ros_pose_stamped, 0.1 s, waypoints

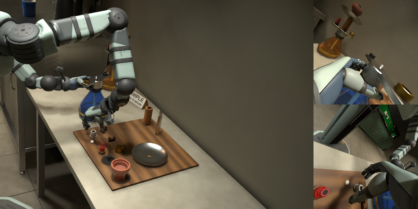R 268 -356 80, 17 4 -99, -14 99 2, 53, tips 13 -4 105, 20 62 105, 5 61 105, -9 34 55. L 473 -235 151, -1 -100 -1, -100 1 0, 76, tips 13 6 105, 18 -83 106, 4 -83 105, -10 -90 102. Base. Camera -751 -937 834, 84 28 -46, 39 -91 15
right_pose: {position: {x: 0.2682, y: -0.3556, z: 0.0801}, orientation: {x: -0.071, y: 0.994, z: 0.015, w: 0.084}}
right_gripper: {position: 0.0530}
right_thumb: {thumb_x: 0.0126, thumb_y: -0.0039, thumb_z: 0.1051}
right_index: {index_x: 0.0199, index_y: 0.0623, index_z: 0.1054}
right_middle: {middle_x: 0.0049, middle_y: 0.0610, middle_z: 0.1049}
right_ring: {ring_x: -0.0085, ring_y: 0.0338, ring_z: 0.0554}
left_pose: {position: {x: 0.4728, y: -0.2350, z: 0.1511}, orientation: {x: 0.499, y: -0.504, z: 0.496, w: 0.500}}
left_gripper: {position: 0.0763}
left_thumb: {thumb_x: 0.0128, thumb_y: 0.0057, thumb_z: 0.1047}
left_index: {index_x: 0.0179, index_y: -0.0832, index_z: 0.1057}
left_middle: {middle_x: 0.0037, middle_y: -0.0831, middle_z: 0.1054}
left_ring: {ring_x: -0.0105, ring_y: -0.0896, ring_z: 0.1023}
base: {forward: 0.0000, left: 0.0000, turn_left: 0.000}

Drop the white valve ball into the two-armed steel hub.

right_pose: {position: {x: 0.2641, y: -0.3586, z: 0.0590}, orientation: {x: -0.082, y: 0.993, z: 0.007, w: 0.084}}
right_gripper: {position: 0.0448}
right_thumb: {thumb_x: 0.0125, thumb_y: 0.0047, thumb_z: 0.1042}
right_index: {index_x: 0.0200, index_y: 0.0608, index_z: 0.1056}
right_middle: {middle_x: 0.0049, middle_y: 0.0602, middle_z: 0.1057}
right_ring: {ring_x: -0.0075, ring_y: 0.0338, ring_z: 0.0555}
left_pose: {position: {x: 0.4711, y: -0.2353, z: 0.1581}, orientation: {x: 0.499, y: -0.506, z: 0.496, w: 0.500}}
left_gripper: {position: 0.0754}
left_thumb: {thumb_x: 0.0129, thumb_y: 0.0057, thumb_z: 0.1052}
left_index: {index_x: 0.0179, index_y: -0.0825, index_z: 0.1056}
left_middle: {middle_x: 0.0038, middle_y: -0.0834, middle_z: 0.1053}
left_ring: {ring_x: -0.0105, ring_y: -0.0866, ring_z: 0.1023}
base: {forward: 0.0000, left: -0.0003, turn_left: 0.001}
